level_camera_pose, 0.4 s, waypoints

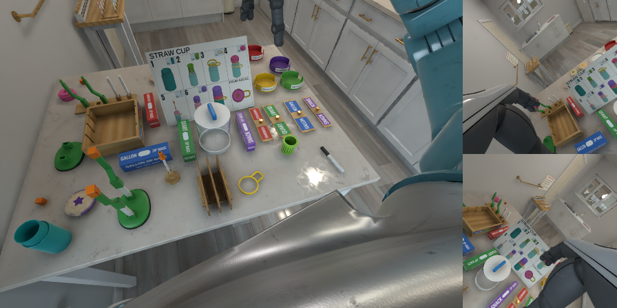R 57 181 427, 0 100 0, -46 0 89, 96, tips 15 -12 123, 21 106 124, 4 106 125. L -251 66 359, 0 100 0, 46 0 -89, 96, tips 15 12 123, 21 -106 124, 4 -106 125. Base. Camera 1568, 0 82 57, 100 0 0
R514545357500600500454500589096t500500500i500500500m500500500 L437517340500600500546500411096t500500500i500500500m500500500 B500500500

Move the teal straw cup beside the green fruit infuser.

L437516340500600500546500411096 B474423449
